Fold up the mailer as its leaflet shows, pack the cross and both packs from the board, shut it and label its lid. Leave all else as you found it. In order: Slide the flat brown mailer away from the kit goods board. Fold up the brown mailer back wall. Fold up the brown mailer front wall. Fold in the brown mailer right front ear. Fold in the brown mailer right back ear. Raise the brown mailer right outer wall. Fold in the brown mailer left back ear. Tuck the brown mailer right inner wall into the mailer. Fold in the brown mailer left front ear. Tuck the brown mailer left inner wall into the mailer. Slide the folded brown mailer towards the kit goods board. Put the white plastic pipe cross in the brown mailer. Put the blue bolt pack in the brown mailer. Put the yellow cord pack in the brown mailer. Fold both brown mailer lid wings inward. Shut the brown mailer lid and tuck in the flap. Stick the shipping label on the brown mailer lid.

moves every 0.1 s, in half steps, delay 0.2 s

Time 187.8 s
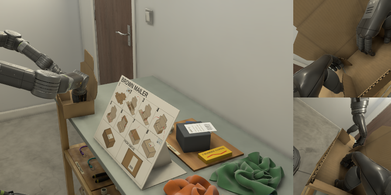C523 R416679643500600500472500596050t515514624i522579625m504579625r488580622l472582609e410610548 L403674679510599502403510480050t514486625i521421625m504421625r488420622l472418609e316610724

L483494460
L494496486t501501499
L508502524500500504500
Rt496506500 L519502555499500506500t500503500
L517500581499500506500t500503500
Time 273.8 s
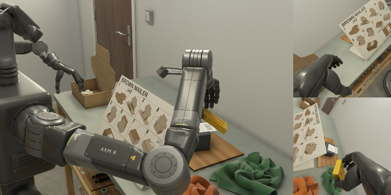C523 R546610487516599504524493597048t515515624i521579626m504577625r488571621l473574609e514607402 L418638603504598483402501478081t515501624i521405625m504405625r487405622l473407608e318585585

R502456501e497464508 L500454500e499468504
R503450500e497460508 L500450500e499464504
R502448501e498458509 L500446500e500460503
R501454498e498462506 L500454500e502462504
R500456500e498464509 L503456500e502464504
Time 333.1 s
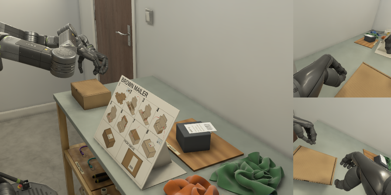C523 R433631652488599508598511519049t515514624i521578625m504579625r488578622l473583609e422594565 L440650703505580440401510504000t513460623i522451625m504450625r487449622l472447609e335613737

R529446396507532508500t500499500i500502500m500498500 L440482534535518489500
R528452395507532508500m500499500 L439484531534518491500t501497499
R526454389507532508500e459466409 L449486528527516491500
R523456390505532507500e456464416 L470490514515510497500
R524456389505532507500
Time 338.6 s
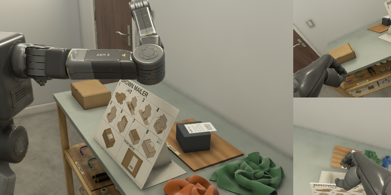C523 R505596577462591516592535519045t515517624i521577625m504577625r488578622l473579609e508573491 L375646645525596486418514445000t514460623i522452625m504451625r487449622l472447609e282606591

B483464536
B486470531
B488475525
B490482519
B494488512
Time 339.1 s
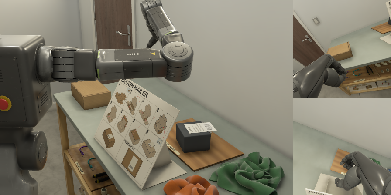C523 R512596582460591511588535532045t515517624i521577625m504577625r488578622l473579609e527573498 L373646631527596489426514434000t514460623i522452625m504451625r487449622l472447609e289606564

hold
R494496500
hold
hold
Li500498500
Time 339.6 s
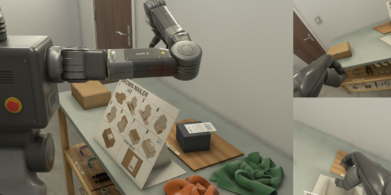C523 R514596584460591509587535536045t515517624i521577625m504577625r488578622l473579609e532573500 L373646627528596490429514431000t514460623i522452625m504451625r487449622l472447609e292606557

hold
hold
hold
hold
R531512477496500502500
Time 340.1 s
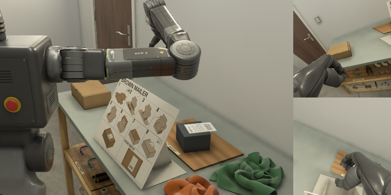C523 R514596584460591509587535536045t515517624i521577625m504577625r488578622l473579609e532573500 L373646628528596490429514431000t514460623i522452625m504451625r487449622l472447609e292606557

R568526453494500504500
R597538436490500506500
R599538432492500506500
R597538436490500506500
R595538438490500506500
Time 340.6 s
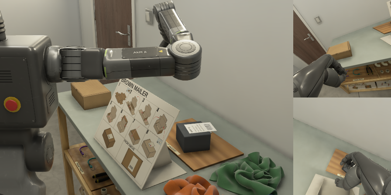C523 R522600579458590506586537535045t515517624i521577625m504577625r488578622l473579609e532570490 L373646628528596490429514431000t514460623i522452625m504451625r487449622l472447609e292606557

R592540442490498506500
R590544444492498506500
R584552450492500506500
R578560457492500506500
R569570467492500506500
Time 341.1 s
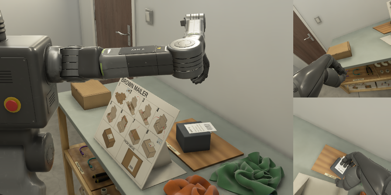C523 R547611563452587498582546532045t515517624i521577625m504577625r488578622l473579609e531565479 L373646628528596490429514431000t514460623i522452625m504451625r487449622l472447609e292606557

R563578475492500506500
R555586486492500506500
R550592492494500506500
R542602500494500506500
R532602507494500506500
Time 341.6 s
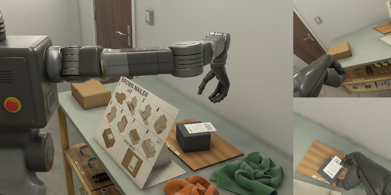C523 R563628555446584493579554529045t515517624i521577625m504577625r488578622l473579609e531567483 L373646627528596490429514431000t514460623i522452625m504451625r487449622l472447609e292606557

R518572507
hold
R500500500
hold
hold
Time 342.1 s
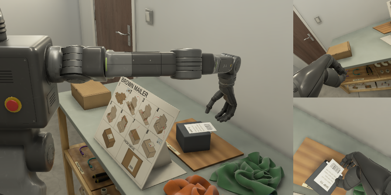C523 R571647556442581489576559528045t515517624i521577625m504577625r488578622l473579609e532574494 L373646628528596490429513431000t514460623i522452625m504451625r487449622l472447609e292606557

R500522498500500504500
R502546498500500510500
R502562496498500510500
R500556498498500508500
R494546498
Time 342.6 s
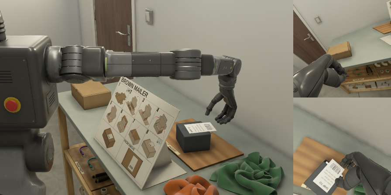C523 R571650556440579489575560528045t515517624i521577625m504577625r488578622l473579609e532576496 L373646627528596490429514431000t514460623i522452625m504451625r487449622l472447609e292606557

R486532497
R476518493
R470504493 Li501497500
R478498495
hold
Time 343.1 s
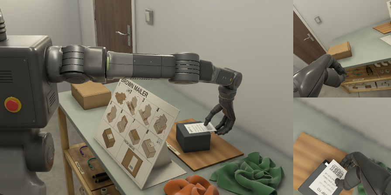C523 R569661555437577489572564527045t515517624i521577625m504577625r488578622l473579609e532580500 L373646628528596490429514431000t514460623i522452625m504451625r487449622l472447609e292606557

hold
hold
R498490500t500505500i500496500m500495500r500495500l500495500
R500484500
R500480500t500505500i500495500m500495500r500495500l500495500 Li500498500
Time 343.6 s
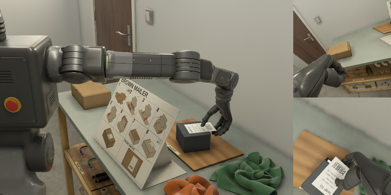C523 R566661555437577489573563527045t515517624i521577625m504577625r488578622l473579609e532578498 L373646628528596490429514431000t514460623i522451625m504451625r487449622l472447609e292606557

R500482500t500504500i500496500m500495500r500495500l500495500
R498484500t500504500i500496500m500495500r500495500l500495500
R498486500t500504500i500496500m500495500r500495500l500495500
R496488500t500505500i500496500m500495500r500495500l500495500
R496488500t500505500i500496500m500495500r500495500l500495500
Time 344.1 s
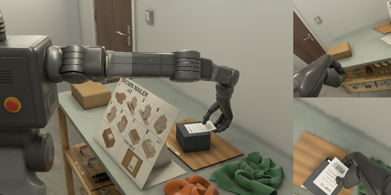C523 R567658555437577489573563527031t515524625i521570625m504569625r488570622l473571609e532577497 L373646628528596490429514431000t514460623i522452625m504451625r487449622l472447609e292606557

R496492500t500505500i500496500m500495500r500495500l500495500
Rt499505500i500496500m500495500r500495500l500495500
R500498500t499505500i500496500m500495500r500495500l500495500
Rt500505500i500496500m500495500r500495500l500495500
Rt500505500i500496500m500495500r500494500l500495500
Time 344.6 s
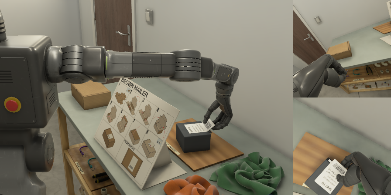C523 R566657555437577489573563527018t515530625i521564625m504562625r488562622l473564609e532577496 L373646628528596490429514431000t514460623i522452625m504451625r487449622l472447609e292606557

Rt500505500i500496500m500495500r500494500l500495500
R498488500t500505500i500495500m500495500r500494500l500495500
R498478498t500505500i500495500m500495500r500495500l500495500
R498466498t500505500i500495500
R498460498t500504500i500495500
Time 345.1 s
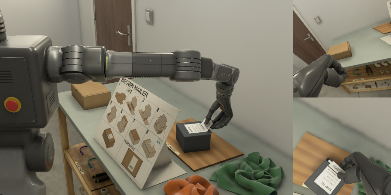C523 R567657556437577489573563527005t515537625i521559625m504555625r488555622l473557609e532577497 L373646628528596490429514431000t514460623i522452625m504451625r487449622l472447609e292606557

R498452500t500502500
R496446500t500506497i500497498m500499499r500497500l500497500
R498440498t501511496i499496498m500498499
R498438498t501512495i499496497m500497498
R498456498t501508497i499496498
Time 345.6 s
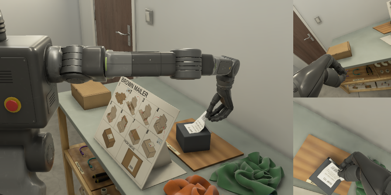C523 R567649556437577489573563527000t515541625i521554626m504551626r488551622l473553609e532574494 L373646628528596490429514431000t514460623i522452625m504451625r487449622l472447609e292606557

Rt501505498l500499500
hold
Ri500496499
hold
R492476498502494496500
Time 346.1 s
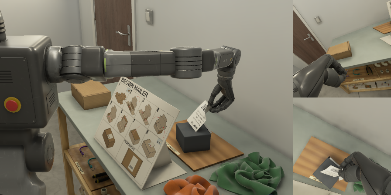C523 R567639555437577489573563527000t515544624i521554625m504550625r488548622l473550609e532572492 L373646628528596490429514431000t514460623i522452625m504451625r487449622l472447609e292606557

R486436497503480488500
R478406497505470480500e496478454
R470402501505464476500e496484460
R462414508503462476500t500507498i500495499
R460424512501462478500t501508497i500495498m501497498
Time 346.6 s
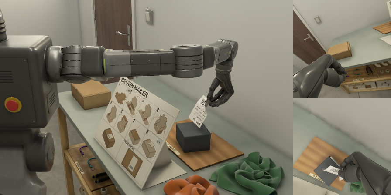C523 R565630555444581484573558536000t515543624i521554625m504550625r488548622l473549609e532569487 L373646628528596490429514431000t514460623i522452625m504451625r487449622l472447609e292606557

R461432516501462480500t501509497
R459436520501462480500i499495498
R455444522499462480500m500496499 Li500497500
R451452524497462480500t500508497i499494498
R447458528497462480500
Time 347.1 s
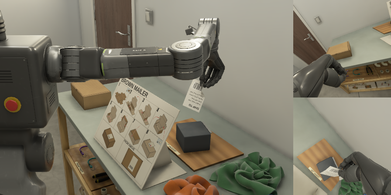C523 R558613558467590472568543559000t515544624i521554625m504550624r488548622l473549609e531568483 L373646628528596490429514431000t514460623i522452625m504451625r487449622l472447609e292606557

R447460530497462480500
R447460528497462480500
R447458528497460480500
R447458526497460480500t500507498i500495498m500497498
R447460526497462480500t500508497
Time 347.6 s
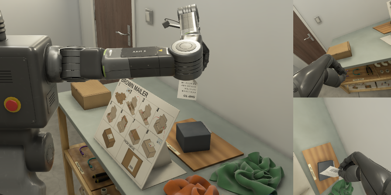C523 R548604563490593464555535576000t515544624i521554625m504550625r488548622l473549609e532569487 L373646628528596490429514431000t514460623i521451625m504451625r487449622l472447609e292606557

R447462526497462480500t500507498
R443466528497462480500i499495498
R439470531497462482500t500506498
R435472531497462482500
R431474531497460482500
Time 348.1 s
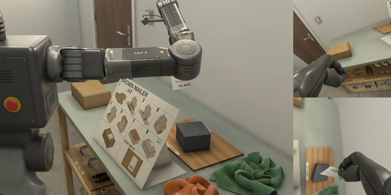C523 R536594570520591464531529590000t515544624i521554625m504549624r488548622l473549609e532571495 L373646628528596490429514431000t514460623i522451625m504451625r487449622l472447609e292606557

R427478531495460482500
R423482533495460482500 Lt500498499
R419486535497460484500t500504498m501498499r500499500
R415490538497460484500
R413492536497460484500e481506569
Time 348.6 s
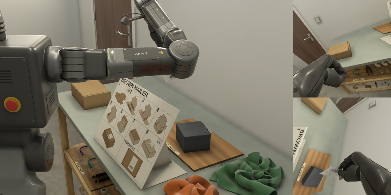C523 R521589579544585472505529596000t515544624i521554625m504549624r488548622l473549609e531575509 L373646628528596490429514431000t514460623i522451625m504451625r487449622l472447609e292606557

R413492536495460484500i500496499e481496565 Lt500497500
R413490536495460484500e479486563
R413490536497460484500e476476559 Li501498500
R415492536497460484500e474476557
R417492533497460484500e472472553 Le500496500
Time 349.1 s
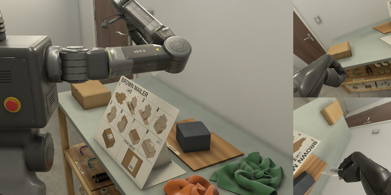C523 R502587588562577487478533592000t515543624i521554625m505549624r488547622l473549609e526575524 L373646628528596490429514431000t513460623i521451625m504451625r487449622l472447609e292606557

R417494535497460484500e466478557
R415492536497458484500e464474556
R417490535497460484500e466474551
R417490533497460484500t499506498i499495498e462476552
R419492533497460486500t499507498e458484552
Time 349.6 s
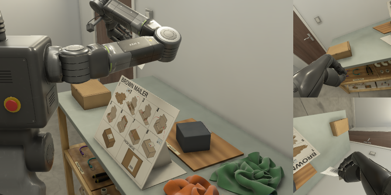C523 R483585598573568508454540579000t516543624i521554625m505549624r488547622l473549609e519569538 L373646628528596490429514431000t513460623i522451625m504451625r487449622l472447609e292606557

R435496527498466488500t499506498e464490542 Lt501497499
R463496514t499505498i500496498 Li500498500
R488496502500494498500
hold
Rt499505499
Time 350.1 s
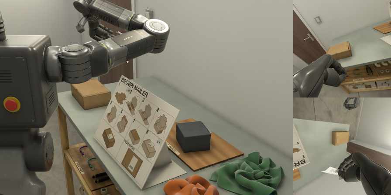C523 R466584606575560527439548563000t515543624i521554625m505549624r488547622l473549609e511565548 L373646628528596490429514431000t514460623i522451625m504451625r487449622l472447609e292605557

hold
hold
R502500498
hold
hold
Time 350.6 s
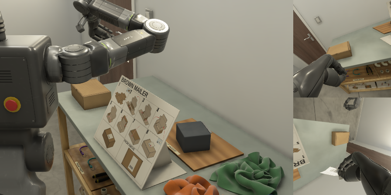C523 R467583606575560527439548563000t515543624i521554625m505549625r488547622l473549609e511565548 L373646628528596490429514431000t514460623i522451625m504451625r487449622l472447609e292605557

hold
hold
B502503497
B505509490
Lt500498499 B508516482
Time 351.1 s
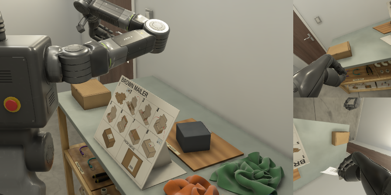C523 R467584606575560527439548563000t515544624i521554625m505549625r488547622l473549609e511565548 L373646628528596490429514431000t514460623i522451625m504451625r487449622l472447609e292605557

B511522476
B515528469
B519534462
B523540456
B526545451
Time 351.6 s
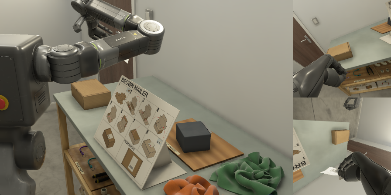C523 R466584606577560521444547568000t515544624i521554625m505549625r488547622l473549609e506565545 L374646635527596488424514437000t513460623i522451625m504451625r487449622l472447609e288605568

B528550445
B530553440
B533557436
B536560432
B538563428
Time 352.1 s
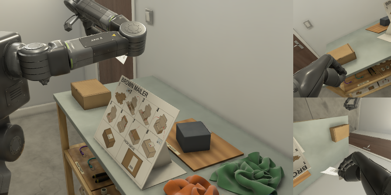C523 R462584606580560506458547577000t515544624i521554625m505549625r488547622l473549609e491565539 L378646652524596483413514452000t513460623i522451625m504451625r487449622l472447609e281605602

B538564428
B539566425
Lt501497499 B540566425
B540566425
B540566426
